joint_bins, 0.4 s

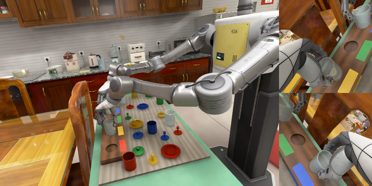R joints 52 34 -43 78 49 -62 16, 799 -181 89, 0 0 -100, 90 44 0, 46, tips 13 18 134, 26 80 136, 7 79 135, -11 46 60. L joints 62 28 -59 74 49 -57 28, 798 49 90, 0 0 -100, -87 49 0, 47, tips 13 -17 134, 26 -80 135, 7 -80 135, -11 -46 60. Torso joints 732. Base. Camera 732 712 485, -14 -92 -37, -97 20 -11

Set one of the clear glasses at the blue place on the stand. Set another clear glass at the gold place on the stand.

129 129 129 130 128 126 129 123 127 123 128 128 132 128 128 132 129 128 128 128 129 129 129 131 130 126 127 124 128 134 128 128 124 128 128 125 128 128 128 128 128 128 128 128
